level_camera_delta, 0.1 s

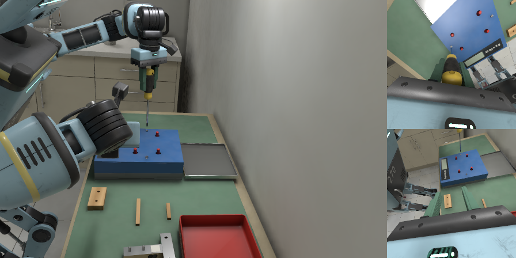R -145 355 645, -11 56 82, 99 -1 14, 48. L -116 346 1012, 0 100 0, -68 0 -73, 33. Base. Camera 1393, 4 43 90, 100 -9 0

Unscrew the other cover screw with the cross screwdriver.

R500500500 L500504500500500500468 B500500500
